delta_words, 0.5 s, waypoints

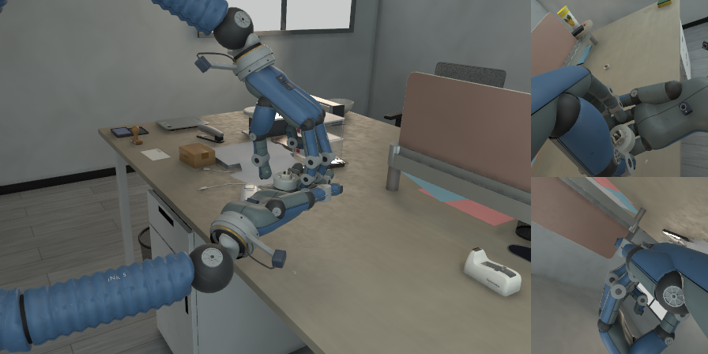R 75 274 896, 27 -86 44, 43 51 74, 45, tips 92 165 119, 47 229 154, 8 244 163, -31 231 155. L 49 359 928, -2 100 5, -91 -4 41, 64, tips 27 -30 198, 42 -120 200, 11 -120 200, -18 -64 107. Camera 625, 1 37 93, 100 -2 0

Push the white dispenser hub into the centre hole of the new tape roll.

R away 1 tipaway 0 close 1t500500500i500500500m501501500r500500501 L left 4 up 49 near 12 tipnear 4 tipleft 1 open 1t500500500i500500500m500500500r500500500
